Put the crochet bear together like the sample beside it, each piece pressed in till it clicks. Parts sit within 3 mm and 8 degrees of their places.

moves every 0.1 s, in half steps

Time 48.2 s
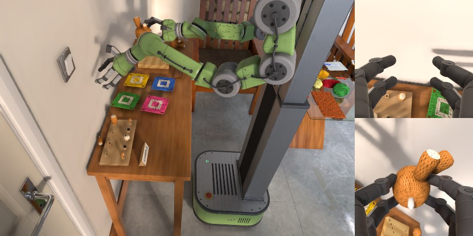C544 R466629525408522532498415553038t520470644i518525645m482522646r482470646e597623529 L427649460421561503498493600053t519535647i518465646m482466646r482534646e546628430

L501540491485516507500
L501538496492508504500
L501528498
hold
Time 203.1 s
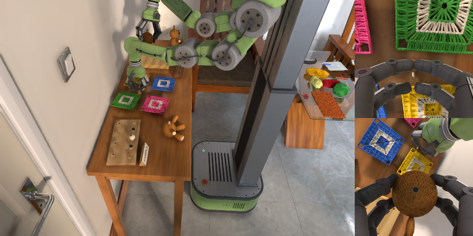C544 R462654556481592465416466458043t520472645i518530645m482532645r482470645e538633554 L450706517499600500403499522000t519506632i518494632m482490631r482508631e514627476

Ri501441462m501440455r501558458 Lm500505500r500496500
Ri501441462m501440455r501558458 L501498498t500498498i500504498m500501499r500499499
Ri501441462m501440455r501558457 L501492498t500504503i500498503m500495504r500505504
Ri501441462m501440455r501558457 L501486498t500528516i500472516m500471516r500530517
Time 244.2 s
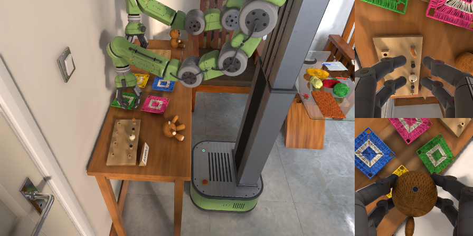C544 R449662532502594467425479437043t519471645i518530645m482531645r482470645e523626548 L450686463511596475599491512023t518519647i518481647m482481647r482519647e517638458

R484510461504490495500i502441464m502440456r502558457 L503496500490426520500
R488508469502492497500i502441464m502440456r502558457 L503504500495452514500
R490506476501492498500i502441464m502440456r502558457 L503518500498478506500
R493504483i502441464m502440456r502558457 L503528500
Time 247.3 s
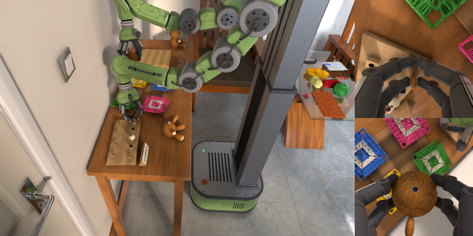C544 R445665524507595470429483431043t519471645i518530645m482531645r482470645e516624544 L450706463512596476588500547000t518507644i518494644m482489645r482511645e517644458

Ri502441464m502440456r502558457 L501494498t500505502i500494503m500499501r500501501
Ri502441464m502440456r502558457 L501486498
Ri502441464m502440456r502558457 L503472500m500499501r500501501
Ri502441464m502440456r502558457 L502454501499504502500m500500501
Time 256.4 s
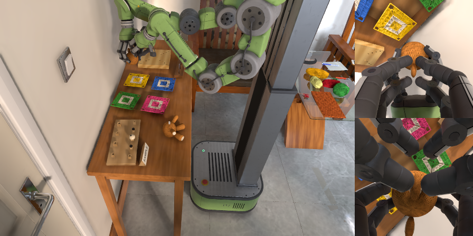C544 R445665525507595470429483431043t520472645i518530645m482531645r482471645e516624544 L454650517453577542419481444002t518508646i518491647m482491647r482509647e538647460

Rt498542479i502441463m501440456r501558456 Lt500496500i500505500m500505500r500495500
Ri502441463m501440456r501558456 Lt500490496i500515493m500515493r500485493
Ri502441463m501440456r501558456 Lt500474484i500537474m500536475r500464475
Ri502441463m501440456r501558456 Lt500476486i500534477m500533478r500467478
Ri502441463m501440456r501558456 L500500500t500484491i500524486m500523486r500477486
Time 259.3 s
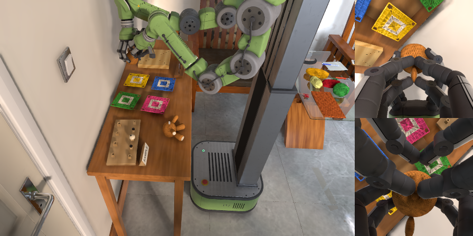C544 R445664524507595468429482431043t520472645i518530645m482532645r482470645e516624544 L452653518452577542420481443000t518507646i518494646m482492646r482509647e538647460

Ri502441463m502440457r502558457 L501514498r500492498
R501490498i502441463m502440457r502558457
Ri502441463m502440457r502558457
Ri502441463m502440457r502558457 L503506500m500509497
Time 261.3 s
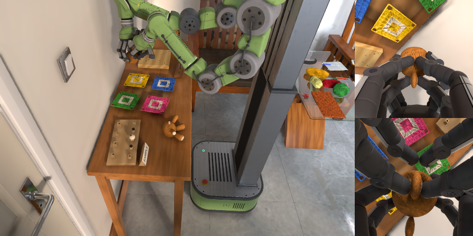C544 R445663524507595468429482431043t520472645i518530645m482531645r482471645e516624544 L452654518453578541420481443004t518511646i518491646m482489647r482512648e538647460

Ri502441463m502440457r502558457 Li500489501m500494499r500504498
Ri502441463m502440457r502558457 Lm500494499r500504499
Ri502441463m502440457r502558457 Lt500501500i500498500m500497500r500502500
Ri502441463m502440457r502558457 L504492498
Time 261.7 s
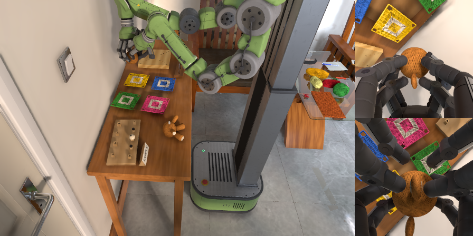C544 R445663524507595468429482431043t520472645i518530645m482532645r482471645e516624544 L452654518453578541420481443019t518518647i518483647m482483646r482516646e538647460

Ri502441463m502440457r502558457 L508484496t500499500
Ri502441463m502440457r502558457 L510472493499498504500
Ri502441463m502440457r502558457 L513464489497496510500t500499500i500501500
Ri502441463m502440457r502558457 L510468490493492520500
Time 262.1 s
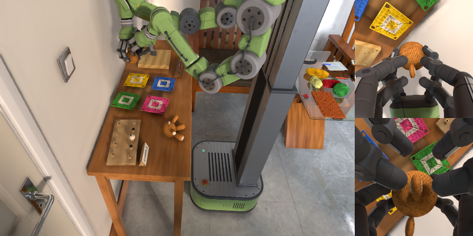C544 R445663524507595468429482431043t520472645i518530645m482532645r482471645e516624544 L453648516448576539422476442018t518517647i518483647m482483647r482516647e538647460

Ri502441463m502440457r502558457 L507484493490486527500
Ri502441463m502440457r502558457 L504492495488484533500
Ri502441463m502440457r502558457 L502496494488484533500
Ri502441463m502440457r502558457 L499498494488482533500
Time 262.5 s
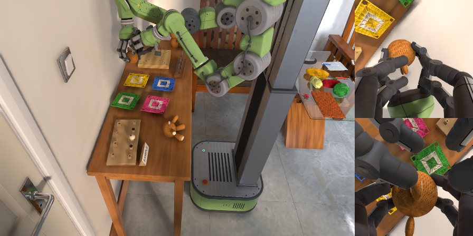C544 R445663524507595468429482431043t520472645i518530645m482532645r482471645e516624544 L453646515428564527437455437017t518516647i518484647m482483647r482516647e546650459

Ri502441463m502440457r502558457 L499500494488482533500
Ri502441463m502440457r502558457 L499500494490484535500
Ri502441463m502440457r502558457 L499502494489484532500
Ri502441463m502440457r502558457 L500502497491488526500
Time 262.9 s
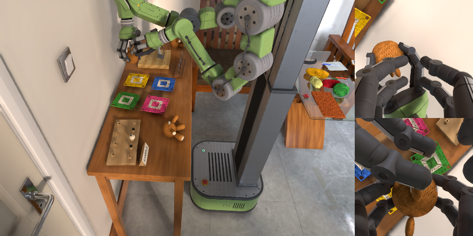C544 R445663524507595468429482431043t520472645i518530645m482532645r482471645e516624544 L452646514413548513457438435017t518516647i518484647m482483647r482516647e553653457

Ri502441463m502440457r502558457 L501500498494492518500
Ri502441463m502440457r502558457 L501500498497496510500
Ri502441463m502440457r502558457
Ri502441462m502440457r502558457
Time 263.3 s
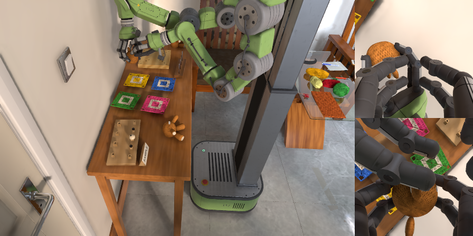C544 R445663524507595468429482431043t520472645i518530645m482531645r482471645e516624544 L452646513410542510462434435017t518516647i518484647m482483647r482516647e554654456

Ri502441462m502440457r502558457
Ri502441462m502440457r502558457
Ri502441462m502440457r502558457 L503498500502502497500
Ri502441462m502440457r502558457 L503498500503504492500
Ri502441462m502440457r502558457 L504496501506508482500
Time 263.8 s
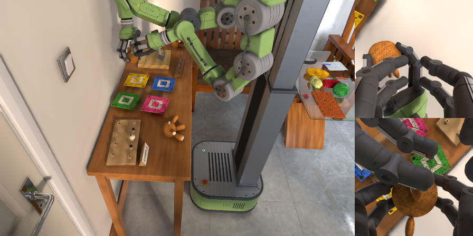C544 R445663524507595468429482431043t520472645i518530645m482531645r482471645e516624544 L452646514412546512458437435017t518516647i518484647m482483647r482516647e554654456

Ri502441462m502440457r502558457 L504496501508512476500
Ri502441462m502440457r502558457 L505494504510514473500
Ri502441462m502440457r502558457 L505496504509516470500
Ri502441462m502440457r502558457 L505498504511516468500
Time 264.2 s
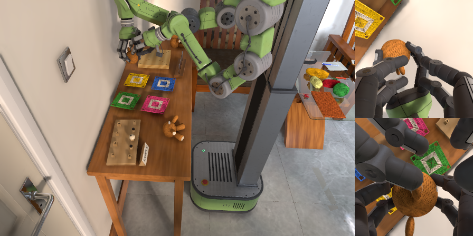C544 R445663524507595468429482431043t520472645i518530645m482531645r482471645e516624544 L453646515425561524440451436017t518516647i518484647m482483647r482516647e549651458

Ri502441462m502440457r502558457 L503500502511516468500
Ri502441462m502440457r502558457 L503502502511514468500
Ri502441462m502440457r502558457 L502502504509514470500
Ri502441462m502440457r502558457 L501508506510514473500
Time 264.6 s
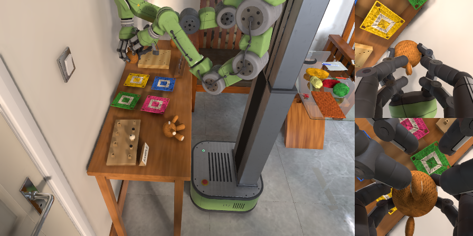C544 R445663524507595468429482431043t520472645i518530645m482531645r482471645e516624544 L453647516443574536425471441017t518516647i518484647m482483647r482516647e542648460

Ri502441462m502440457r502558457 L498512506509514474500
Ri502441462m502440457r502558457 L494518505506508485500
Ri502441462m502440457r502558457 L491524506
Ri502441462m502440457r502558457 L495524504
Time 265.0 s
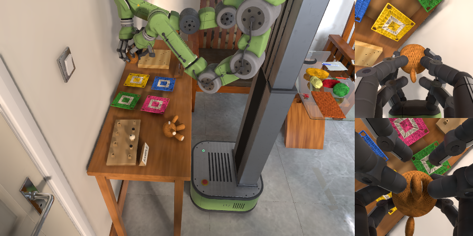C544 R445663524507595468429482431043t520472645i518530645m482531645r482471645e516624544 L452652518452577541420480444017t518516647i518484647m482483647r482516647e538647460

Ri502441462m502440457r502558457 L496516502500500500500
Ri502441462m502440457r502558457
Ri503441462m502440457r502558457
Ri503441462m502440457r502558457
Ri503441462m502440457r502558457
Ri503441462m502440457r502558457 Lt500498500i500503500m500502500r500498500
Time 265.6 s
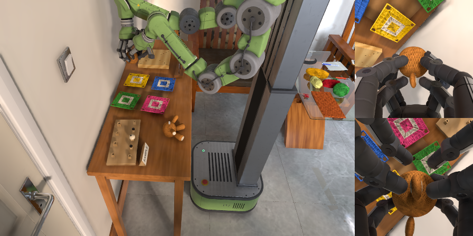C544 R445663524507595468429482431043t520472645i518530645m482531645r482471645e516624544 L451654518452577541420480444017t518516647i518484647m482483647r482516647e538647460

Ri503441462m502440457r502558457 L503500500t500495500i500505500m500505500r500495500
Ri503441462m502440457r502558457 Lt500496499i500506498m500505498r500495498
Ri503441462m502440457r502558457 Lt500482492i500526487m500526488r500474488
Ri503441462m502440457r502558457 Lt500497499i500505499m500504499r500496499
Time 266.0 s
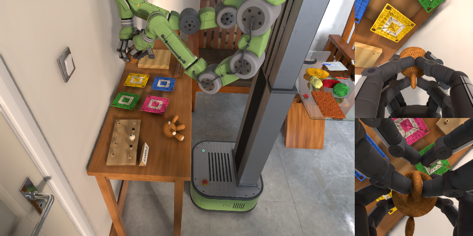C544 R445663524507595468429482431043t520472645i518530645m482531645r482471645e516624544 L451654518452577541420480444000t518507644i518496643m482490645r482510645e538647460

Ri503441462m502440457r502558457 Lt500486493i500519490m500523488r500477488
Ri503441462m502440457r502558457 Lt500490495i500514493m500520490r500480490
Ri503441462m502440457r502558457 Lt500504502i500493503m500499501r500501501
Ri503441462m502440457r502558457 Lr500502502
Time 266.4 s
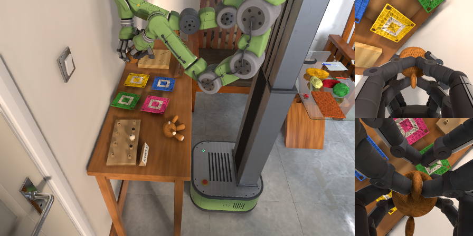C544 R445663524507595468429482431043t520472645i518530645m482531645r482471645e516624544 L451654518452577541420480444000t518509645i518494645m482489646r482511646e538647460

Ri503441462m502440457r502558457 Lt500505502i500492503m500499502
Ri503441462m502440457r502558457 L501500498497504500500t500502501i500496501
Ri503441462m502440457r502558457 L498500499496510502500
Ri503441462m502440457r502558457 L498500499496510502500
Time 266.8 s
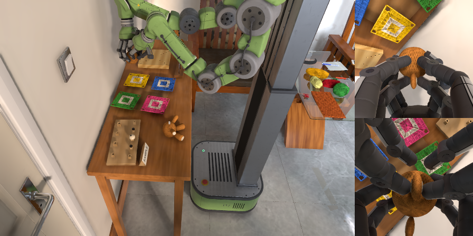C544 R445663524507595468429482431043t520472645i518530645m482532645r482471645e516624544 L451654518453578542418479448008t518512647i518488646m482487648r482512647e537647460

Ri503441462m502440457r502558457 L498500499496508502500m500501499
Ri503441462m502440457r502558457
Ri503441462m502440457r502558457 Lm500502499
Ri503441462m502440457r502558457
Ri503441462m502440457r502558457
Ri503441462m502440457r502558457 Lt500498500i500502500r500497499
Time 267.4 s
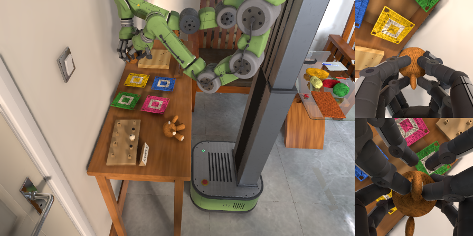C544 R445663524507595468429482431043t520472645i518530645m482532645r482471645e516624544 L451654518454578542416477450008t518512647i518488646m482488647r482512647e537647460

Ri503441462m502440457r502558457 L503498500t500497499i500504499m500505498r500494498
Ri503441462m502440457r502558457 L506498499t500494498i500509497m500510496r500490496
Ri503441462m502440457r502558457 Lt500494497i500509496m500512495r500489495
Ri503441462m502440458r502558457 Li500506497
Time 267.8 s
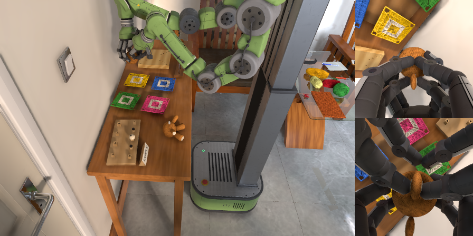C544 R445663524507595468429482431043t520472645i518530645m482531645r482471645e516624544 L451654518454578542416477450000t518507645i518494645m482489646r482511647e537647460

Ri503441462m503440458r502558457 Lt500499499i500501499m500507497r500493497
Ri503441462m503440458r502558457 Lt500501500i500499500m500505498r500495498
Ri503441462m503440458r502558457
Ri503441462m503440457r503558457 Lt500499500i500501500m500507498r500493498
Ri503441462m503440458r503558457 Lt500496499i500505498m500510496r500489496
Ri503441462m503440458r503558457
Ri503441462m503440458r503558457
Ri503441462m503440458r503558457 Lt500501500i500499500m500505498r500495498
Ri503441462m503440458r503558457
Ri503441462m503440458r503558457 Lt500503501i500498501m500503499r500497499
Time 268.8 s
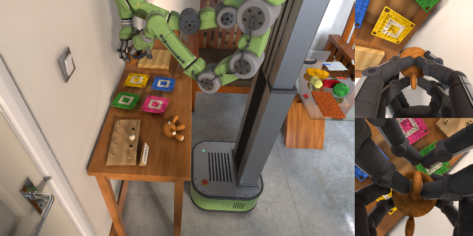C544 R445663524507595468429482431043t520472645i518530645m482532645r482471645e516624544 L451654518454578542416477450000t518508645i518493645m482489647r482511647e537647460

Ri503441462m503440458r503558457 Lt500505501i500495501m500499499r500501499
Ri503441462m503440458r503558457 Lt500507501i500492502m500496500r500504500
Ri503441462m503440458r503558457 Lm500496500r500504500
Ri503441462m503440458r503558457 Lm500496500
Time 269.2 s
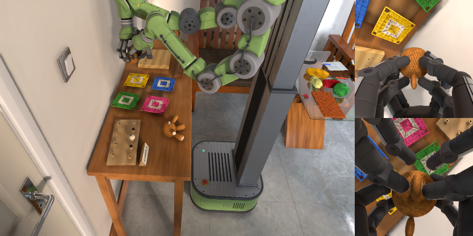C544 R445663524507595468429482431043t520472645i518530645m482532645r482471645e516624544 L451654518454578542416477450013t518515646i518486646m482485646r482515647e537647460

Ri503441462m503440458r503558457 Lm500498500
Ri503441462m503440458r503558457 Li500499500
Ri503441462m503440458r503558457
Ri503441462m503440458r503558457
Ri503441462m503440458r503558457
Ri503441462m503440458r503558457
Ri503441462m503440458r503558457 L504494498
Ri503441462m503440458r503558457 L505488496502498501500
Ri503441462m503440458r503558458 L511480495503494500500
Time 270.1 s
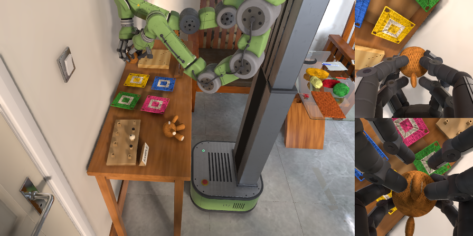C544 R445663524507595468429482431043t520472645i518530645m482532645r482471645e516624544 L451653518453578542417477449015t518515646i518485647m482484646r482516647e537647460

Ri503441462m503440458r503558458 L514474495503490500500
Ri503441462m503440458r503558457 L513472492501486508500
Ri503441462m503440458r503558457 L510476493496484519500
Ri503441462m503440458r503558458 L507482493492482529500
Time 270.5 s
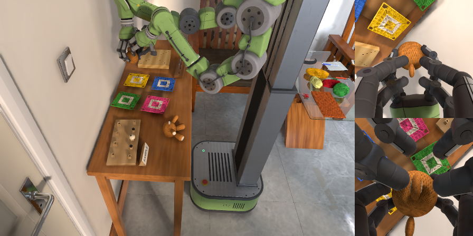C544 R445663524507595468429482431043t520472645i518530645m482532645r482471645e516624544 L453648516445575538423473442015t518515646i518485647m482484646r482516647e540647460

Ri503441462m503440458r503558458 L504488495489482532500
Ri503441461m503440457r503558457 L502494494489484532500
Ri503441461m503440457r503558457 L501498496489484532500
Ri503441462m503440458r503558457 L498500496489484532500
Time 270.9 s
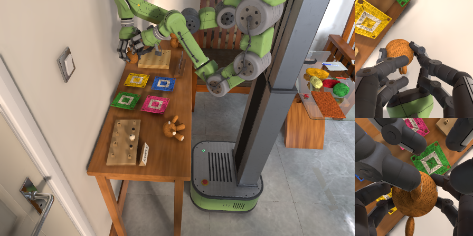C544 R445663524507595468429482431043t520472645i518530645m482531645r482471645e516624544 L453646515426563524439453436015t518515646i518485647m482484646r482516647e548651459

Ri503441462m503440458r503558458 L498500496489484532500
Ri503441462m503440458r503558458 L498502496491486530500
Ri503441461m503440457r503558457 L498502499493488527500
Ri503441461m503440457r503558457 L500502500494492518500
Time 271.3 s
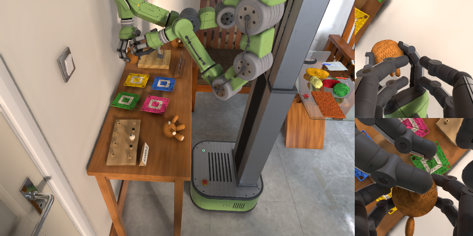C544 R445663524507595468429482431043t520472645i518530645m482531645r482471645e516624544 L451646514412547513457437435015t518515646i518485647m482484646r482516647e553653457

Ri503441462m503440458r503558458 L501502498496494512500
Ri503441462m503440458r503558458 L501500498
Ri503441462m503440458r503558458
Ri503441461m503440457r503558457
Ri503441461m503440457r503558457
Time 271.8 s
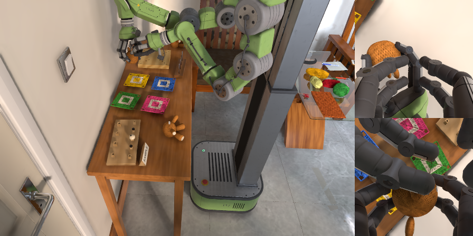C544 R445663524507595468429482431043t520472645i518530645m482531645r482471645e516624544 L451646514410542509462434435015t518515646i518485647m482484646r482516647e554654456

Ri503441462m503440458r503558458
Ri503441462m503440458r503558458 L501500498
R501496498i503441462m503440458r503558458 L501504498
R502494497i503441461m503440457r503558457 L500506500
R502494497i503441461m503440457r503558457 L500508500
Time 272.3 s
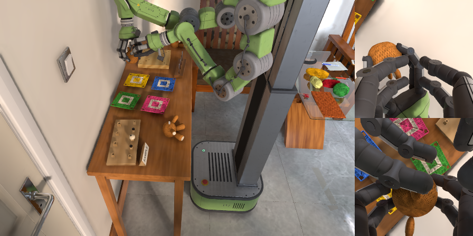C544 R445663524507595468429482431043t520472645i518530645m482532645r482471645e515623544 L451647514410542510462434435015t518515646i518485647m482486646r482516647e554654456

R502494497i503441462m503440458r503558458 L500508500
Ri503441462m503440458r503558458 L501506498500500497500
R503494500499500502500i503441462m503440458r503558458 L501504498m500495502
R503494500i503441462m503440458r503558458 L501504498m500494503
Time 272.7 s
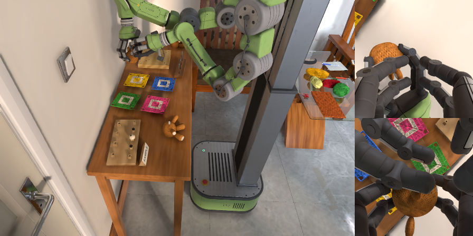C544 R445663524507595468429482432043t520472645i518531645m482532645r482471645e516624544 L451648514410543510462435435015t518515646i518485647m482489645r482516647e554654456

Ri503441461m503440457r503558457 Lm500492503
Ri503441461m503440457r503558457
Ri503441462m503440458r503558458 Lm500491503
Ri503441462m503440458r503558458 L500506500500502497500m500490504
Ri503441462m503440458r503558458 L499510502500506493500m500489504
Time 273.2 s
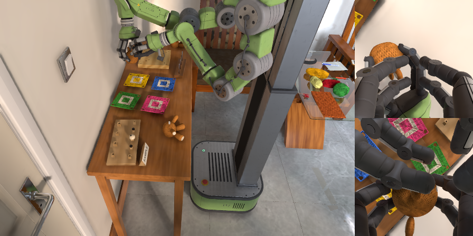C544 R445663524507595468429482432043t520472645i518530645m482532645r482471645e516624544 L451648514410543511461435435015t518515646i518485647m482489645r482516647e554654456

Ri503441462m503440458r503558458 L499512502501508488500m500488504
R502492497i503441462m503440458r503558458 L498516503502510487500m500486504
R502490497i503441462m503440458r503558458 L498516503502510487500m500484505
Ri503441462m503440458r503558458 L498518503502508487500m500482505
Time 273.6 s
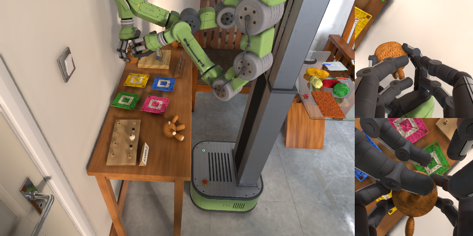C544 R445663524507595468429482432043t520472645i518530645m482532645r482470645e516624544 L450649515415549518452440436015t518515646i518485647m482491644r482516647e553653456

R502488497i503441462m503440458r503558458 L499516504501506488500m500480506
Ri503441462m503440458r503558458 L500516503499506492500m500478506
Ri503441462m503440458r503558458 L500514503m500475507
Ri503441462m503440458r503558458 Lm500473507
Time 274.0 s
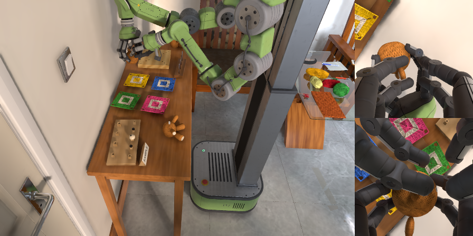C544 R445663524507594468429482432043t520472645i518530645m482531645r482470645e516624544 L450650516418553522447443437015t518515646i518485647m482493643r482516647e552653456

R502486494i503441462m503440458r503558458 Lm500471508
R502486494500500500500i503441462m503440458r503558458 Lm500470508
Ri503441462m503440458r503558458 Lm500468508
Rt498542478i503441461m503440457r503558457 Lm500467507
Ri503441461m503440457r503558457 Lm500466507
Ri503441462m503440458r503558458 L500520500m500464506
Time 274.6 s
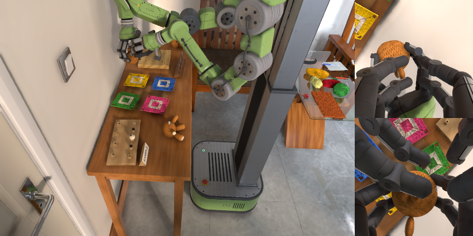C544 R445663524507594468429482431043t519471645i518530645m482531645r482470645e516624544 L450649516418553522447443437015t518515646i518485647m482491645r482516647e552653456

R502482494t499543476i500441460m500440460r500558461 L500522500498500496500m500464506
L503524500m500463506
R500478493499500502500 L503526500m500462506
Lm500461506
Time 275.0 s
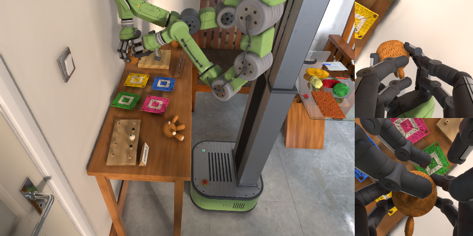C544 R446664524507594468430482431043t520471645i518530645m482531645r482470645e516624544 L450649516418553523447444437015t518515646i518485647m482490645r482516647e552653456

L500526500m500460505
Lm500458505
Lm500457505
hold
R499480494 L503522500m500457505
R501484496 L506514499
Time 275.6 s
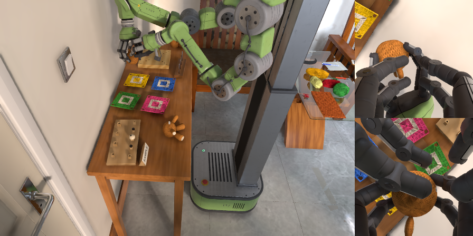C544 R446664524507594467430481431043t520471645i518530645m482531645r482470645e516624544 L450649516418553523447444437015t518515646i518485647m482488645r482516647e552653456

R500488497 L510498497498500499500m500457504
R500490497503502500500 L515482496500500500500
R500492497 L531470495
L543466489m500486500
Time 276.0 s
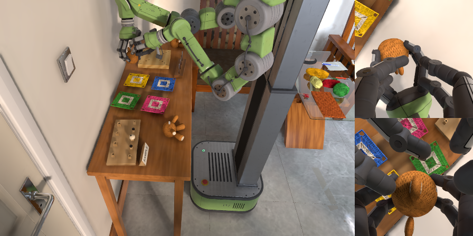C544 R445663524506595468430481432043t520472645i518530645m482531645r482470645e516624544 L453645515418553523447444436015t518515646i518485647m482452650r482516647e553653455

R503500500 L540470489m500524498
R503500500501500498500 L529480491m500533497
L514488495m500527497
L506496499m500514497
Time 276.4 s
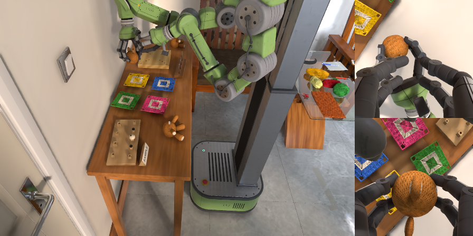C544 R445663524507595468429482432043t520472645i518530645m482531645r482470645e516624544 L459641513418553523446444437015t518515646i518485647m482478648r482516647e555652454

hold
Lm500503499
L502498497t500503500i500497500m500499500r500502500
L503500492501496498500m500498500r500503500
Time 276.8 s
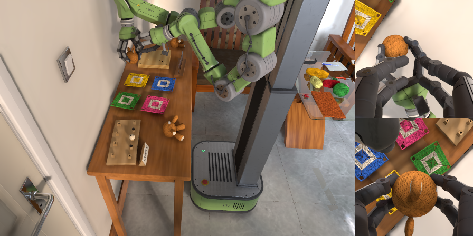C544 R445663524507595468429483432043t520472645i518530645m482531645r482470645e516624544 L459641513418553522446444437016t518516646i518484647m482483646r482516647e555652454

L502502484502494497500
L499510470506488492500
L498518454508480486500
R508500496500496500500 L496524440510474483500
